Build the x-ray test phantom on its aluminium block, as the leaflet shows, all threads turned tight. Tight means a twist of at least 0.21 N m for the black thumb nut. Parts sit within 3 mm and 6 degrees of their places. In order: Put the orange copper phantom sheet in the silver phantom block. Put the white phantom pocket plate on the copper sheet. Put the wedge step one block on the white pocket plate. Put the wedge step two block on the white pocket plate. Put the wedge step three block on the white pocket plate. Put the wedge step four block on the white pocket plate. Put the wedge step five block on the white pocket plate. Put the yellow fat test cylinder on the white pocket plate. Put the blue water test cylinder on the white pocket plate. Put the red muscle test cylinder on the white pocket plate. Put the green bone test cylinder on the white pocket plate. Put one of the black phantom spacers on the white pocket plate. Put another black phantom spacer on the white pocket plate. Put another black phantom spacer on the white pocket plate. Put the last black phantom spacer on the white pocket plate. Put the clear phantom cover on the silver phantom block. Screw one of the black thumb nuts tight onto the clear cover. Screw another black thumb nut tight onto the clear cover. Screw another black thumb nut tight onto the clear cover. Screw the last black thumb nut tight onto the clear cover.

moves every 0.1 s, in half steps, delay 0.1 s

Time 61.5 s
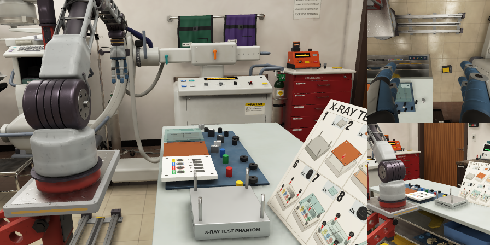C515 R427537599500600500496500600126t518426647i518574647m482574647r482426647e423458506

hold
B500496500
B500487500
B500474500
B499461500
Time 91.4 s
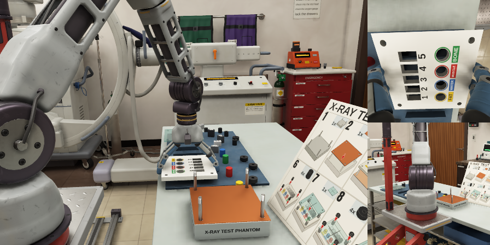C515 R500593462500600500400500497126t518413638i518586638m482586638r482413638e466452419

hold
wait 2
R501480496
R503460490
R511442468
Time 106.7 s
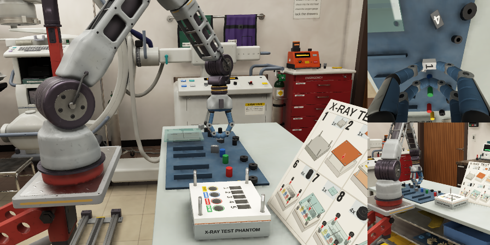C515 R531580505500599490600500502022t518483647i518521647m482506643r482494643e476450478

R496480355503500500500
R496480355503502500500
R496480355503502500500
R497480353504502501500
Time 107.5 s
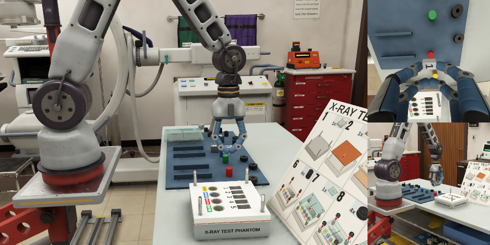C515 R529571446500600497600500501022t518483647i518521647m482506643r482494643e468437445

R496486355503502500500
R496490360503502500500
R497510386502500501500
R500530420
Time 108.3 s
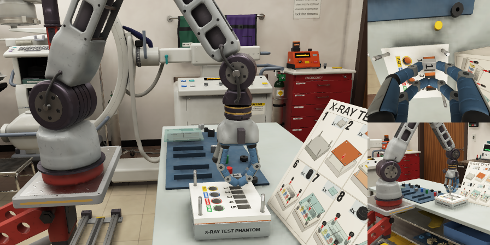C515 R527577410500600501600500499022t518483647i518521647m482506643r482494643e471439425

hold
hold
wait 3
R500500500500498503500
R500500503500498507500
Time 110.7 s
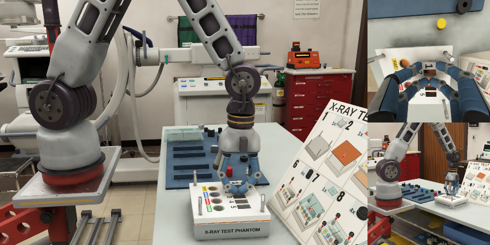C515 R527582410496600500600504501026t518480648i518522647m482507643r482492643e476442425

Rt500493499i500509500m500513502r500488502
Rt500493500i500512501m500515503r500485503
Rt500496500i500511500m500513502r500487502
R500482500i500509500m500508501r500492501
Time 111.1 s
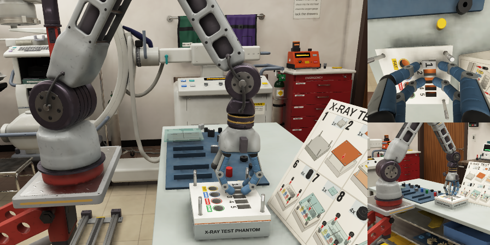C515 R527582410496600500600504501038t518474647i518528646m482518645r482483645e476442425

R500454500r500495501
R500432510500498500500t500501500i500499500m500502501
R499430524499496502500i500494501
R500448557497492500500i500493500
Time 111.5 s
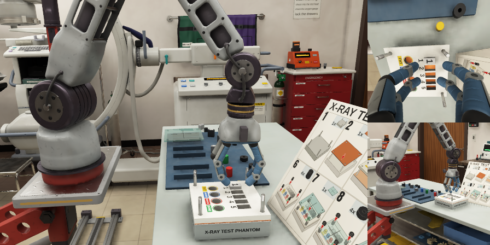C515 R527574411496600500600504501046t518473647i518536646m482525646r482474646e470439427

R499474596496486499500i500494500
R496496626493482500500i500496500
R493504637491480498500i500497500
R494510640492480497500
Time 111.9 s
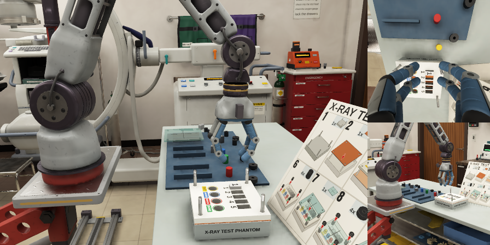C515 R527567428496600496599504510038t518474647i518528647m482526647r482474646e464435436

R495510641494480498500
R495512641494480498500
R495512641492480497500m500501500
R494512640494480495500
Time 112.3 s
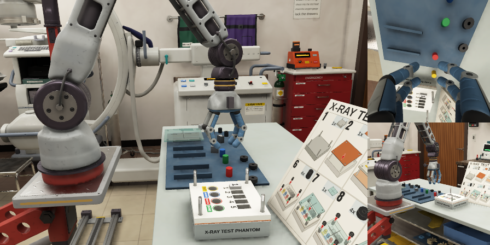C515 R526569457499599489597504524037t518474647i518527647m482526647r482474646e465436449

R495512641495480496500
R494510640495480496500
R494510640494480495500
R494510640494480495500
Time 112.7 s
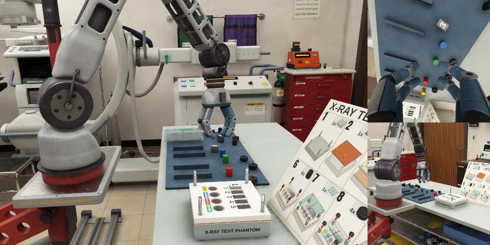C515 R525571485504599484593503537037t518474647i518527647m482527647r482474647e467440465

R495512641494480495500
R492512641494480495500
R492512641494478495500
R492512641494478495500
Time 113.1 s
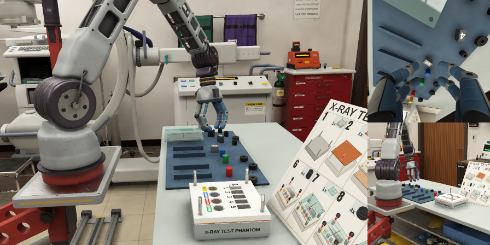C515 R525573514510597479587502550037t518474647i518527647m482527647r482474647e467446482

R494512640495480494500
R494510640495480494500
R494510640495480494500
R492512641495480494500
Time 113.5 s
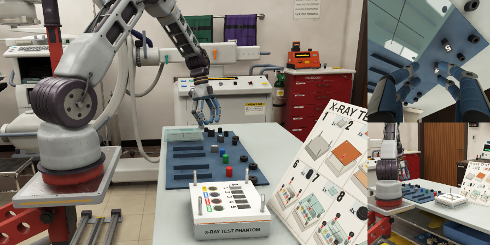C515 R524575543517596476578502562037t518474647i518527647m482527647r482474647e467457499

R491512640496480492500
R492512631496480492500
R494512620496482492500
R496514596496486495500
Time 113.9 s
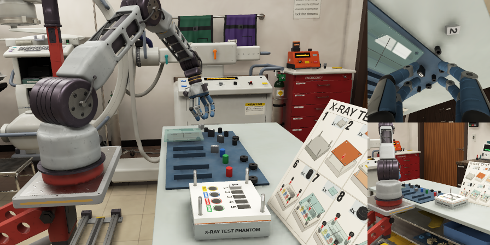C515 R522578571525594475569501572037t518474647i518527647m482527647r482474647e465473516

R496516569498490496500
R497512540500494497500
R500508517
hold
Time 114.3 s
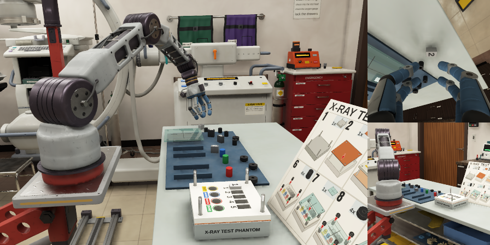C515 R522581587529592475563501577037t518474647i518527647m482527647r482474647e464486525

hold
hold
R500500500
hold
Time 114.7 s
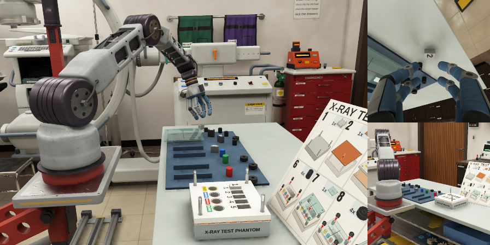C515 R522581587530592475563500578037t518474647i518527647m482527647r482474647e464486525

hold
R503502502510500510500
R506502505516502519500
R508500503514502518500
R502502504
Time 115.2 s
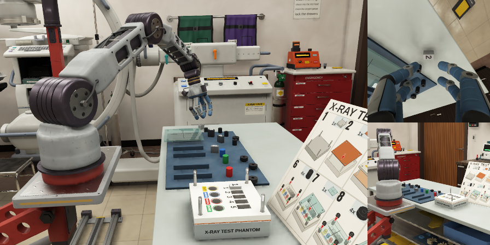C515 R523581588522596482564500577037t518474647i518527647m482527647r482474647e466485523

hold
hold
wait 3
R501520498
R501538498502502501500
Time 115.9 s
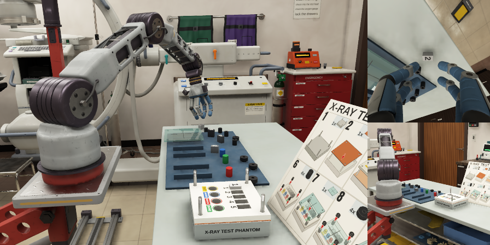C515 R522581589520597483564500577037t518474647i518527647m482527647r482474647e467485523

R501544498
R500534500
R500524500
R500518500t500502500i500498500m500498500r500502500
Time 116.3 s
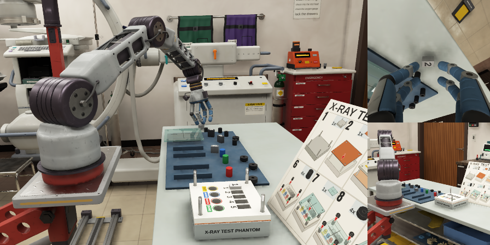C515 R523589588519597484564500576037t518474647i518527647m482527647r482474647e468488524

R500510500t500505500i500495500m500494500r500505500
R500506500t500508500i500492500m500491500r500508500
Rt500510500i500490500m500489500r500510500
Rt500502500i500495500m500498500r500505500
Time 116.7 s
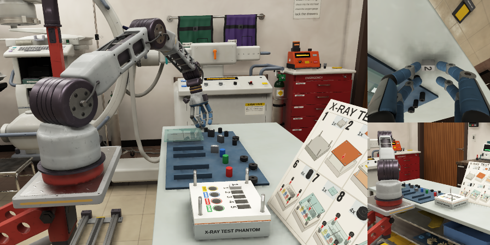C515 R523592588519597484564500577028t518479647i518522647m482522647r482478647e468490524

Rt500503498i500493497m500495497r500504498
Rt500508496i500487494m500491495r500508495
R500496500t500512495i500484493m500487494r500512494
R499474494500502500500i500486495
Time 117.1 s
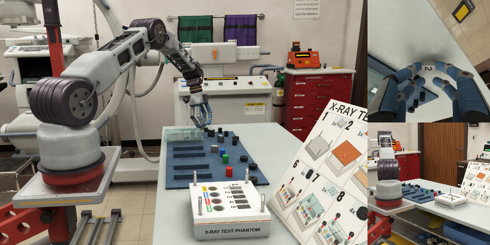C515 R523592588519597484564500577024t518480647i518520646m482514644r482486644e468489524

R501450481500504500500t500513496i500484495m500494499r500506499
R503442442500508500500
R506452405502512501500
R504462376502516501500
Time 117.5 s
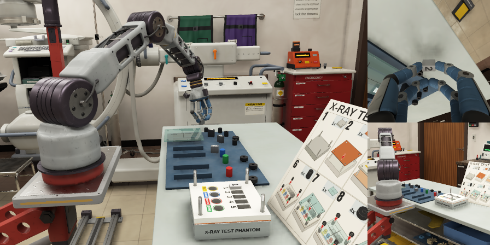C515 R523584583519597483567500575023t518481646i518520646m482507642r482493642e468482520

R506470365502518501500
R505476359500518503500
R506482358500518503500
R507488356500518503500
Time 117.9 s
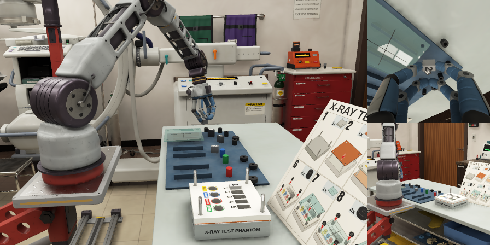C515 R524577556516597483575499566023t518482646i518520646m482506643r482493642e467462504

R507488356502520501500
R508488359502520501500
R506488360500518503500
R506490358500518503500
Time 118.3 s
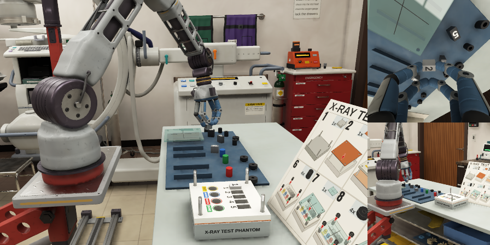C515 R525575527513598483583499556023t518482646i518520646m482506643r482493642e467450488

R507490356502518501500
R506490358502518501500
R506490358502518501500
R506490358502520501500
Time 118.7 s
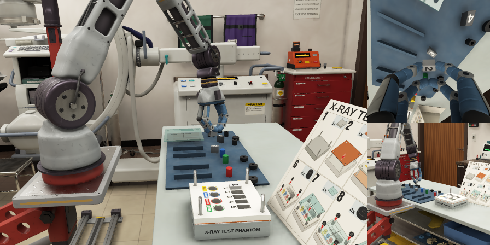C515 R525573498509598483589499545023t518482646i518520646m482506643r482493642e466442471

R506488358500520500500
R506490358499518502500
R506490358502518501500
R506490358502518501500
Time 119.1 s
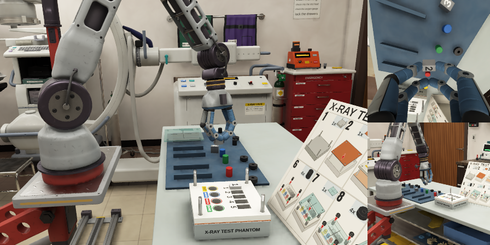C515 R526570468506598483595500532023t518482646i518520646m482506643r482493642e465437456

R505488359500518500500
R505488359500518500500
R506490358502520501500
R506492358502520501500
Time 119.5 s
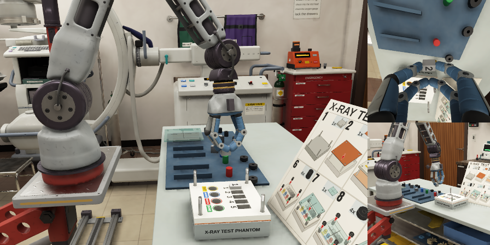C515 R527568439504599485598500520023t518482646i518520646m482506643r482493642e463435443

R507498363500518500500
R506512385500514500500
R506530415500510500500
R503542452500506500500
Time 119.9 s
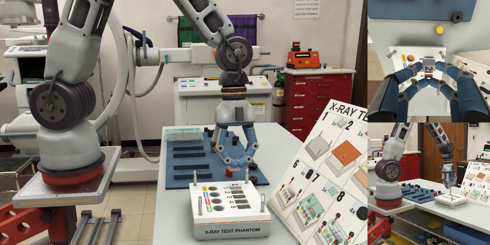C515 R528568412501599486600500507023t518482646i518520646m482506643r482493642e464435432

R500544483
R501532498
hold
hold
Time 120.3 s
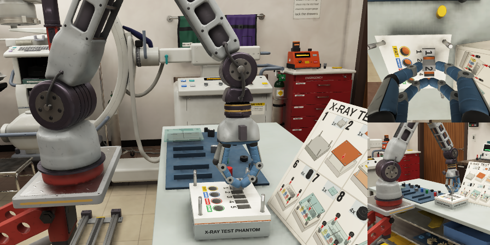C515 R528576406501599487600500504023t518482646i518520646m482506643r482493642e471439428

hold
hold
R500500500
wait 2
R500502500502500501500
R500504500507498500500
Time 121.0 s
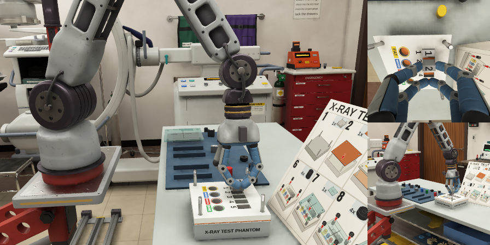C515 R528577406501599486600500504023t518482646i518520646m482506643r482493642e471439428

R500508500507498500500
R500510497
R501512498
R500510497
